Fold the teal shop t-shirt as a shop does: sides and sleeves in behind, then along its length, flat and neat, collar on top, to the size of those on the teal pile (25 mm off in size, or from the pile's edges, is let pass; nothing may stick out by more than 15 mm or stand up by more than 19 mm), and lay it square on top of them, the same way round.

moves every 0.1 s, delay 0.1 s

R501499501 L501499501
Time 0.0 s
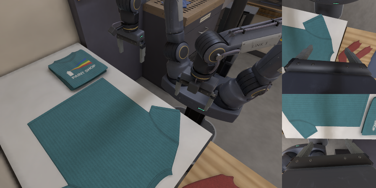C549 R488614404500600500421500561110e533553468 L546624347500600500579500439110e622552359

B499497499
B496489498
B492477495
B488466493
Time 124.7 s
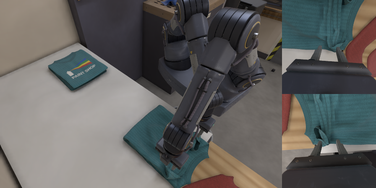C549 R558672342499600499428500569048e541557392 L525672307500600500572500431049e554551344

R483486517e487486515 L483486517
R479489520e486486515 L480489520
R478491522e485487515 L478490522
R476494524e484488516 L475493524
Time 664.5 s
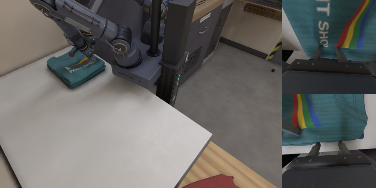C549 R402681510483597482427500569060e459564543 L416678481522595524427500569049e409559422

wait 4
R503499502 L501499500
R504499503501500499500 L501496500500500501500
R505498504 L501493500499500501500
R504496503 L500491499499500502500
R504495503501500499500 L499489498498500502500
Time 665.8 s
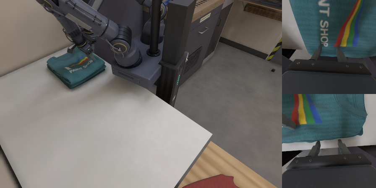C549 R404678512485598485428500569060e461562542 L415671479519596520427500569049e414553421

R506481495503500497500 L482486485495500505500
R507482493503500498500 L479488482495500505500
R508483492503500498500 L479490481495500504500
R509486490503500497500 L479493480495500504500
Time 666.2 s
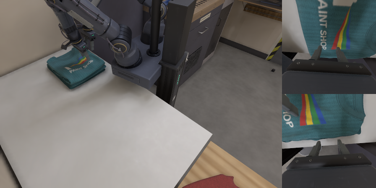C549 R406671509489599489427500569057e463557538 L407666473512598514427499569049e420548419

R509489489503500497497 L479494479496500504500
R509490488503500497500 L479495479497500504500
R510490486503500497500 L478496479497500503500
R511492484502500498500 L478496479496500503500
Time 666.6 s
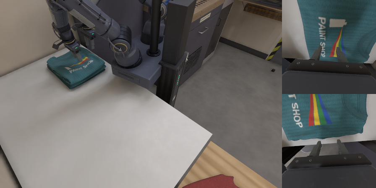C549 R410666504493600493427500569054e465553533 L398663465507599508427499569049e422547416

R511493484502500498500 L479497479496500503500
R512494483502500498500 L479497480497500503500
R511495482502500498497 L480498480498500502500
R511496484502500498500 L482498481498500502500
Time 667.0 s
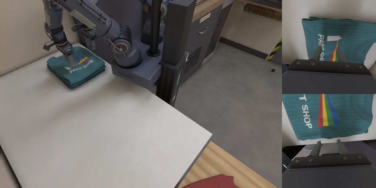C549 R414662497496600497428500569054e467551527 L388662456503600503428500569049e423547414

R510497484502500498500 L483498482498500502500
R510498486502500498500 L485499484
R508499488 L488499486499500501500
R505499493 L493499492
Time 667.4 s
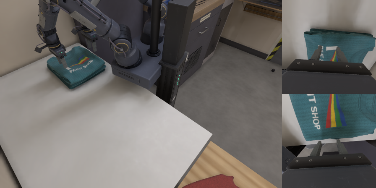C549 R417661490500600500428500569051e467550522 L380662448501600501428500569049e422548412

R503499497500500500500
hold
hold
L502499500
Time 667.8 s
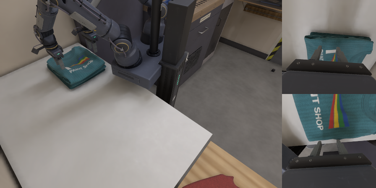C549 R418661488500600500428500569051e468550520 L378662446500600501428500569049e422549411

hold
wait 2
R499504503500500500496 L498504501500500501497
R498509505 L495509502499500501496
R496514506 L493513503
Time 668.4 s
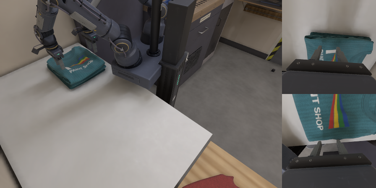C549 R418662489500600500428500569051e467550520 L377662446500600501428499569049e422549411

R496516505 L494514503500500500496
R497518505 L495516502
R498517503500500500496 L496516501
R499517501 L498516501499500501500
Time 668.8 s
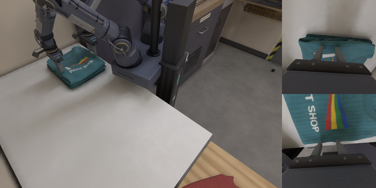C549 R416669491500600500428500569047e463555520 L374669447500600500428500569041e416553413

R500516500 L500516500499500501497
R500515500500500501497 L501514500500500500496
R500512499 L502511500
R500506499 L502506500500500500503
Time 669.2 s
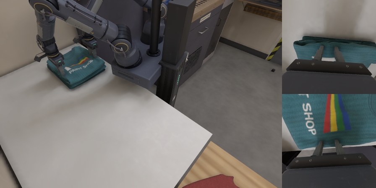C549 R415676491500600500428500569040e460559519 L373676447500600500428500569037e412557414

hold
R501500500
hold
hold
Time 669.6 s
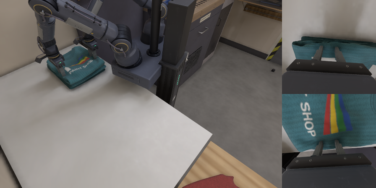C549 R415678491500600500428500569040e459560518 L373678447500600500428500569039e411558414

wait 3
R501501500 L501501501
R501503499499500499500 L501502501
R501503499 L501503500
R501503500
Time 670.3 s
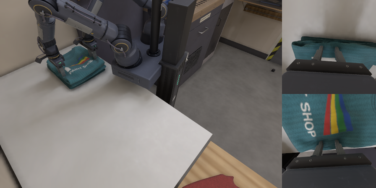C549 R415678490501600500428501569040e459561518 L373678447500600500428500569039e411559415

L502502500
R501503500 L502503500
R502504500
hold
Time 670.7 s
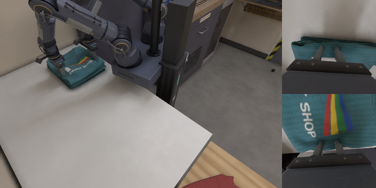C549 R415679490501600500428501569040e458561518 L373678447500600500428500569039e411559415

R502504500 L501503500
hold
L502503500
hold
L502503500500500500500
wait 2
R502500500 L502500500
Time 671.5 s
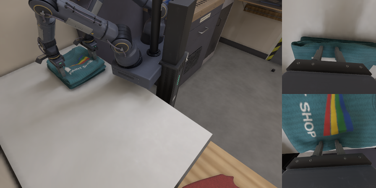C549 R415679490500600500428500569040e458561518 L373679447499600500428499569039e411559414

R502494500 L502494500
R502490500 L502490501
R502487500 L502486501
R504487498 L504486498
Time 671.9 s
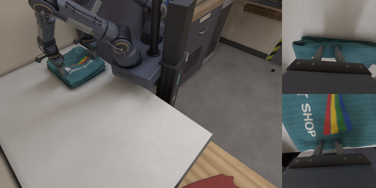C549 R415677490501600500428501569040e459560519 L373677447500600500428500569040e412558414

R508488495500499501503 L508489493500500500503
R513491490 L514492488500500500503
R519494486 L518494485
R522497483 L521497483
